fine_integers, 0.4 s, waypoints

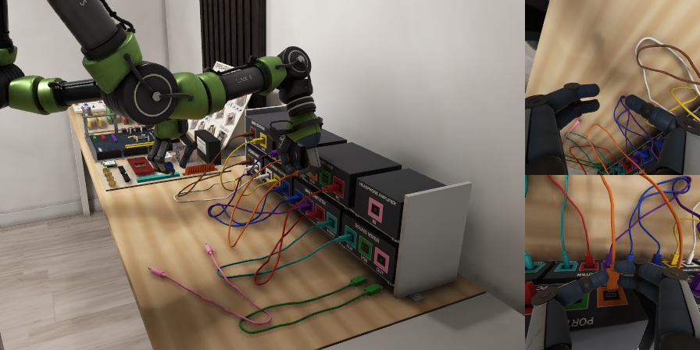R 603 -110 923, 0 15 -99, -14 98 15, 7, tips 0 -13 127, 12 10 129, -12 12 131. L 384 110 896, 2 -3 -100, 87 49 0, 32, tips 0 25 130, 12 -24 131, -12 -24 131. Base. Camera 114 -978 1305, 39 85 -36, 91 -42 0
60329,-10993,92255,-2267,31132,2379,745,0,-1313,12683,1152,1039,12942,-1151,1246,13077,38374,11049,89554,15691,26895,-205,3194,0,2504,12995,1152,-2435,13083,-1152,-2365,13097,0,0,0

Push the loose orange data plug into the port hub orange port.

61443,-11032,92296,-2279,31257,2510,0,0,-321,12087,1152,247,12516,-1151,214,12498,38349,11044,89562,15691,26895,-194,3207,0,2511,12988,1152,-2446,13074,-1151,-2376,13089,-4,1,-1
